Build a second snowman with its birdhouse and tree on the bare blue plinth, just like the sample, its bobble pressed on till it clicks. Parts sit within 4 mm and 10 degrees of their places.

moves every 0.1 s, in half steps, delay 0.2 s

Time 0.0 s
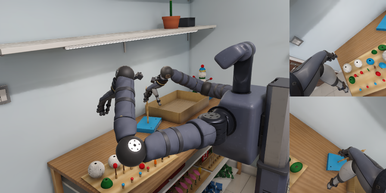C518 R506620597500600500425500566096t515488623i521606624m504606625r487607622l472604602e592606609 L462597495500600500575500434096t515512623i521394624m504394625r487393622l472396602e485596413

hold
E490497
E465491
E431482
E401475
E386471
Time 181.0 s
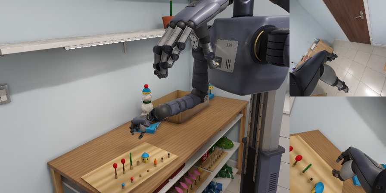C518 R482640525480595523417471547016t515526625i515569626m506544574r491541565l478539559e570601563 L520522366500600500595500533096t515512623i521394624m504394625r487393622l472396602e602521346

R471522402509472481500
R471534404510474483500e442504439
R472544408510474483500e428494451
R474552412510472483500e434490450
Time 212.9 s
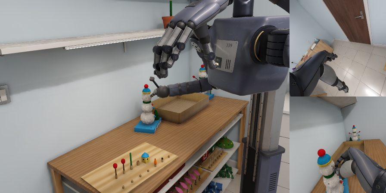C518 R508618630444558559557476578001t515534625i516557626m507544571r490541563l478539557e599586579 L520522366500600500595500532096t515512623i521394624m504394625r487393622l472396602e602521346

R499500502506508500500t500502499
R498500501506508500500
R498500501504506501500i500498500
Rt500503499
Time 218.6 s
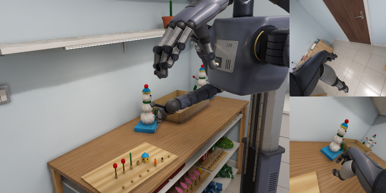C518 R512643572472593525492471595011t515528624i515565625m507544574r490541566l479539560e598591572 L520522366500600500595500533096t515512623i521394624m504394625r487393622l472396602e602521346

R499538415492478471500
R501540415492478471500e466526466
R501540413494478471500e463524465
R501540413494478471500e462524459
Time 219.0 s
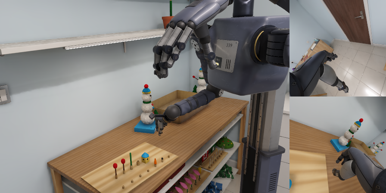C518 R512651554489598518471480593011t515528624i515565625m507544574r490541566l479539560e592596566 L520522366500600500595500533096t515512623i521394624m504394625r487393622l472396602e602521346

R499538413494478472500
R500538419493478473500
R501538437494484479500
R502536462496490487500
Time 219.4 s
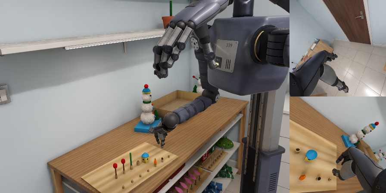C518 R513660534507599514452491587011t515528624i515565625m507544574r490541566l479539560e584602557 L520522366500600500595500532096t515512623i521394624m504394625r487393622l472396602e602521346

R502520483
hold
R500500500
hold
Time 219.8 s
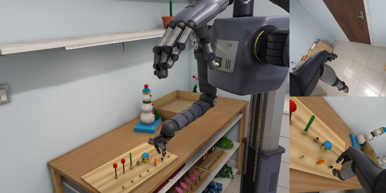C518 R514667525517598512445499583011t515528624i515565625m507544574r490541566l479539560e580604551 L520522366500600500595500533096t515512623i521394624m504394625r487393622l472396602e602521346

hold
hold
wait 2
R502516501
R502530501t500504500i500497500
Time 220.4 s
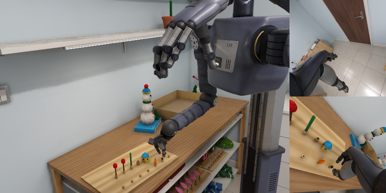C518 R514667525517598512445500583011t515528624i515565625m507544574r490541566l479539560e580604551 L520522366500600500595500532096t515512623i521394624m504394625r487393622l472396602e602521346

R502532501t500505500
R501526502t500505500i500497500
R501516502t500505500i500496500
hold
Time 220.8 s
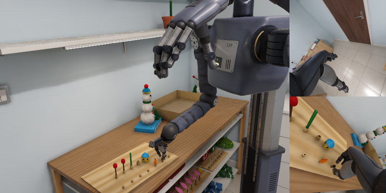C518 R514672525517598512445500583007t515531624i515563625m507544574r490541566l479539560e580604550 L520522366500600500595500532096t515512623i521394624m504394625r487393622l472396602e602521346

Rt500501500
Rt501505498i501496499r500500499l500500499
R500500500t501511496i502491497m500500497r500500497l500500497
Rt501514495i502488495
